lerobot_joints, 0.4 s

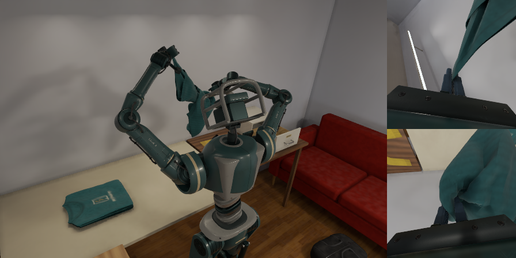R joints 151 55 -109 112 -77 72 -136, 457 -199 1394, 68 20 -70, -26 97 2, 15. L joints 143 35 -87 82 -73 41 -119, 475 38 1664, 70 -71 -4, 54 57 -62, 2. Torso joints 502. Base. Camera -682 723 1944, 72 -52 -46, -57 -82 5
{"right_j1.pos": 150.6, "right_j2.pos": 55.0, "right_j3.pos": -109.4, "right_j4.pos": 112.1, "right_j5.pos": -76.7, "right_j6.pos": 71.8, "right_j7.pos": -136.1, "right_grip.pos": 14, "left_j1.pos": 142.9, "left_j2.pos": 35.3, "left_j3.pos": -87.1, "left_j4.pos": 82.3, "left_j5.pos": -72.8, "left_j6.pos": 40.8, "left_j7.pos": -118.9, "left_grip.pos": 2, "t1.pos": 502.1, "forward.pos": 0.0, "left.pos": 0.0, "turn_left.pos": 0.0}

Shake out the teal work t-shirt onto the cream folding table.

{"right_j1.pos": 150.4, "right_j2.pos": 54.7, "right_j3.pos": -109.5, "right_j4.pos": 112.1, "right_j5.pos": -77.0, "right_j6.pos": 72.0, "right_j7.pos": -136.4, "right_grip.pos": 50, "left_j1.pos": 142.8, "left_j2.pos": 35.4, "left_j3.pos": -87.0, "left_j4.pos": 82.3, "left_j5.pos": -72.6, "left_j6.pos": 40.9, "left_j7.pos": -119.0, "left_grip.pos": 0, "t1.pos": 502.2, "forward.pos": -0.1, "left.pos": 0.0, "turn_left.pos": 0.0}
